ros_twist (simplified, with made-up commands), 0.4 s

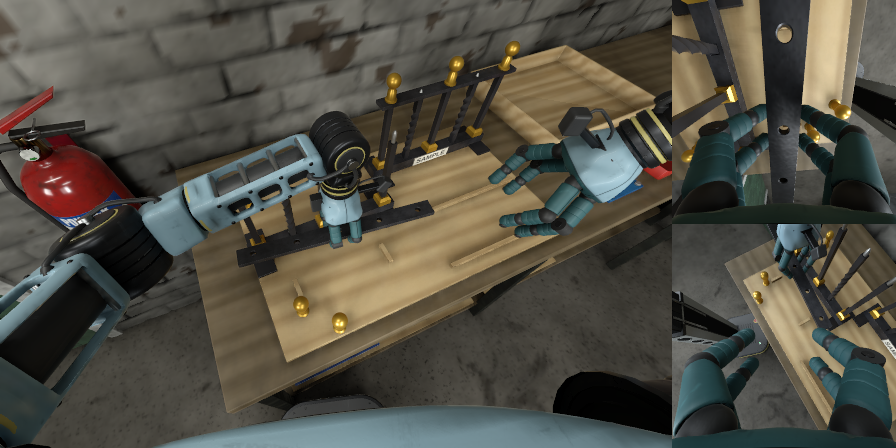R 359 -286 354, 12 56 -82, 98 -21 0, 59, tips 18 -38 131, 19 37 131, -19 38 131, -19 -38 131. L 441 -51 190, 0 -1 -100, -98 -19 0, 27, tips 18 21 130, 19 -22 131, -19 -22 131, -19 21 131. Base. Head -6 56. Camera 125 -10 696, 55 -6 -83, -11 -99 0

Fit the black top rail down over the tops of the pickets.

right_twist: {linear: {x: 0.000, y: 0.000, z: 0.000}, angular: {x: 0.00, y: 0.00, z: 0.00}}
right_gripper: {position: 0.059}
right_thumb: {thumb_x: 0.000, thumb_y: 0.000, thumb_z: 0.000}
right_index: {index_x: 0.000, index_y: 0.000, index_z: 0.000}
right_middle: {middle_x: 0.000, middle_y: 0.000, middle_z: 0.000}
right_ring: {ring_x: 0.000, ring_y: 0.000, ring_z: 0.000}
left_twist: {linear: {x: 0.139, y: 0.027, z: 0.196}, angular: {x: 0.01, y: 0.00, z: 0.09}}
left_gripper: {position: 0.012}
left_thumb: {thumb_x: 0.000, thumb_y: 0.000, thumb_z: 0.000}
left_index: {index_x: 0.000, index_y: 0.000, index_z: 0.000}
left_middle: {middle_x: 0.000, middle_y: 0.000, middle_z: 0.000}
left_ring: {ring_x: 0.000, ring_y: 0.000, ring_z: 0.000}
cmd_vel: {linear: {x: 0.000, y: 0.000}, angular: {z: 0.000}}
head: {pan: 0.00, tilt: 0.00}
